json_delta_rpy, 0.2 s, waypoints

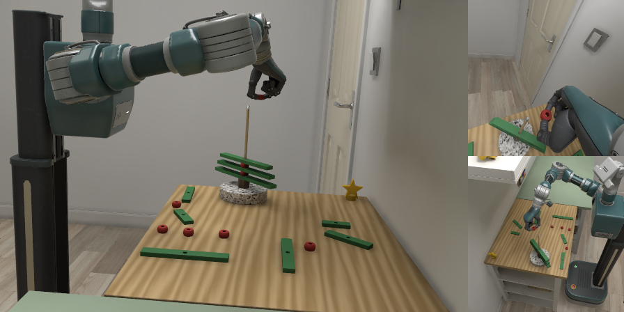R 447 181 289, -18 18 -97, 71 70 0, 8, tips 18 30 107, 18 62 108, 7 45 64, -10 41 58, -21 41 53. Base. Camera 450 -1143 409, -5 98 -21, 100 6 5

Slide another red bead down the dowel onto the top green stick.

{"arm": {"position": {"x": -15.8, "y": 7.5, "z": -6.2}, "grip": 0.00, "thumb": {"thumb_x": 0.6, "thumb_y": 2.5, "thumb_z": -2.3}, "index": {"index_x": 1.0, "index_y": -5.7, "index_z": -2.4}, "middle": {"middle_x": 0.0, "middle_y": -0.4, "middle_z": 0.3}, "ring": {"ring_x": -0.1, "ring_y": 0.1, "ring_z": -0.2}, "little": {"little_x": 0.3, "little_y": 0.0, "little_z": 0.0}}, "base": {"forward": -0.1, "left": -0.1, "turn_left": 0.0}}
